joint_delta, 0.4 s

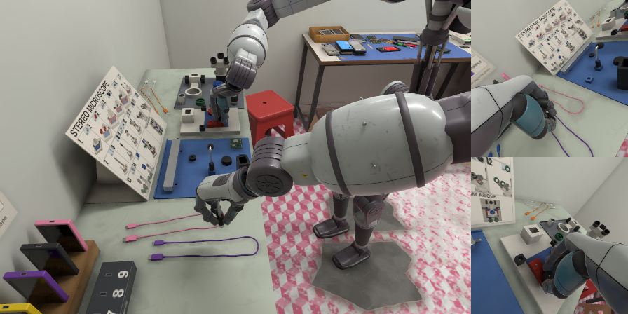R joints 71 41 -84 103 40 -110 138, 630 -240 861, 1 0 -100, 21 -98 0, 18, tips 19 36 153, 34 74 154, 9 76 154. L joints 101 49 -117 85 98 -25 -9, 778 271 913, 0 0 -100, -78 63 0, 5, tips 21 -44 152, 33 -68 154, 8 -70 153. Torso joints 546. Base. Camera 881 694 1478, -24 -72 -65, -95 32 -1

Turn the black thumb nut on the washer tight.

R535579422583402697253515t501495500i500511500m500508500 L499499499500499500501495t501477491i498513495m500511494 B500500500
